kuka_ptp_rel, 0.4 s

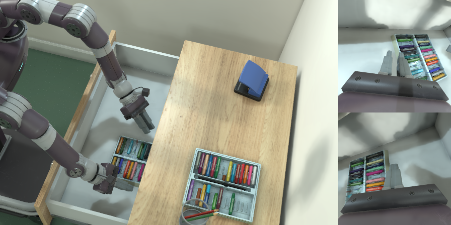R joints 7 36 70 42 141 21 42, 633 -207 49, 75 14 -65, 0 -98 -21, 0. L joints -7 65 11 86 147 37 26, 636 43 48, 68 -42 -60, -39 -90 19, 17. Torso joints 702. Camera 825 -794 1490, -8 54 -84, 97 24 7

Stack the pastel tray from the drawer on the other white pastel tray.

R: PTP_REL {A1 -1.93, A2 5.07, A3 1.04, A4 -5.43, A5 4.87, A6 -0.03, A7 -3.44}
L: PTP_REL {A1 -1.73, A2 3.99, A3 0.33, A4 -3.79, A5 3.21, A6 0.02, A7 -1.34}
L: GRIP(0.2)
